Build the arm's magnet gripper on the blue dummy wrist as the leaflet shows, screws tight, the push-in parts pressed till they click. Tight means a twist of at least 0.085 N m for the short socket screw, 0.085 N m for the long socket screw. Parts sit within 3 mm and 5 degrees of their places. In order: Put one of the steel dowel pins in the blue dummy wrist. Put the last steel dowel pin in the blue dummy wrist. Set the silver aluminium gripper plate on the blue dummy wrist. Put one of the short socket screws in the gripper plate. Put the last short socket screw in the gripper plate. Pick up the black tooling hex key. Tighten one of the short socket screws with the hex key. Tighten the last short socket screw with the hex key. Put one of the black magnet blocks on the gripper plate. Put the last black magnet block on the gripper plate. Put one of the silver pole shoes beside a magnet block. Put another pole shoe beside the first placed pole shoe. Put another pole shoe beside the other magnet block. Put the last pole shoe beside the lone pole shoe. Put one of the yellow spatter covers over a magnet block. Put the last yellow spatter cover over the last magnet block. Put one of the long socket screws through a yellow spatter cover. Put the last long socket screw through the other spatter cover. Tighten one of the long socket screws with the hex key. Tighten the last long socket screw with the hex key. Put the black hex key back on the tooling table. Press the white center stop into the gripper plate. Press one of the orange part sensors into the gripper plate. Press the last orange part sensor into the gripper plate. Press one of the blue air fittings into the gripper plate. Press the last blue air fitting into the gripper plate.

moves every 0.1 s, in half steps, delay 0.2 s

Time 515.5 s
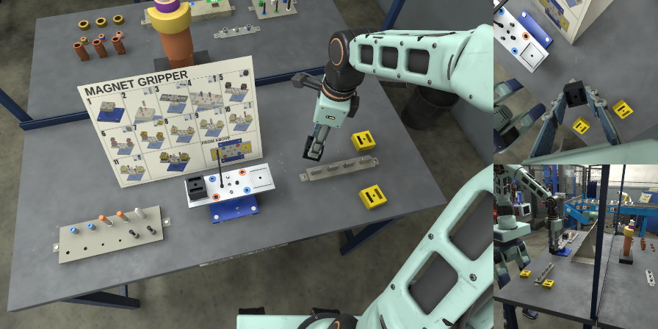C562 R538665353496600494521507597044e562548286

R402496453497458507500
R412510457499464506500e486506515
R444524474499478506500
R477528489500490503500
R493518497
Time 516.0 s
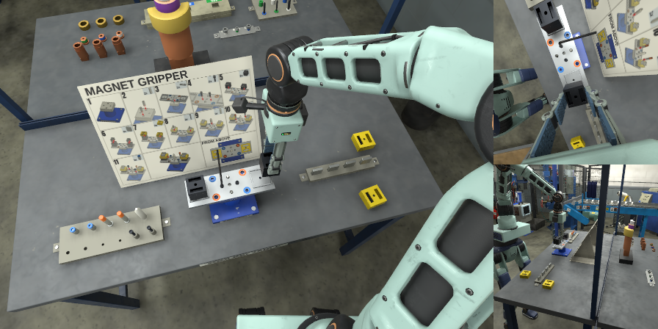C562 R510663340494599490481508598044e555546286

hold
hold
hold
hold
hold
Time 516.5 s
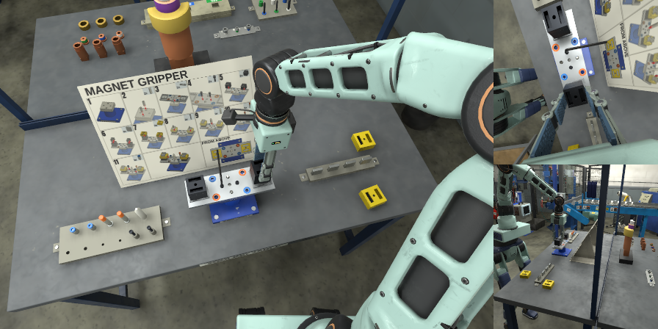C562 R507667339494599490477508597044e555548289

hold
R501506502
R501510502500500503500
R501508502
R504502502
R502502503502500499500
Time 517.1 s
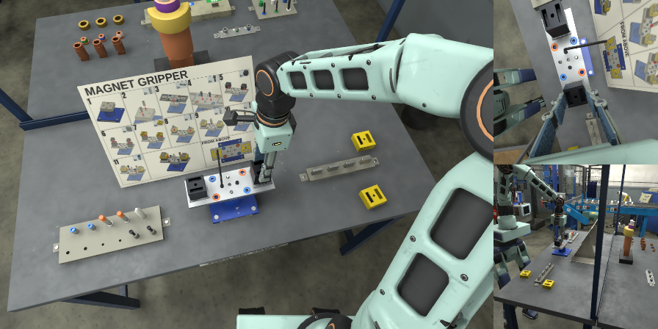C562 R507669339492599490477508597044e555548290

R501500502505500496500
R500500500506500495500
R499500498509500496500
R499502498509500496500
R499502498509500496500
